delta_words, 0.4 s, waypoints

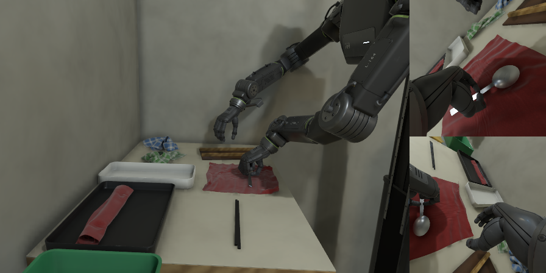R 93 263 1078, 1 100 1, -80 1 -59, 37, tips 13 14 105, 18 64 105, 3 64 105, -11 65 102, -23 66 92. L 159 367 951, -4 100 0, 100 4 -2, 0, tips 15 -29 91, 16 -45 91, 5 -38 54, -9 -35 48, -18 -35 44. Base. Camera 373, 1 24 97, 100 -2 0

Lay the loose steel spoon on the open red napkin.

R right 0t500500499i500500500m500501500r500500500l500500500 L down 2 away 1 tipaway 0 open 1t500494496i500503499r500500500l500500500 B500500500
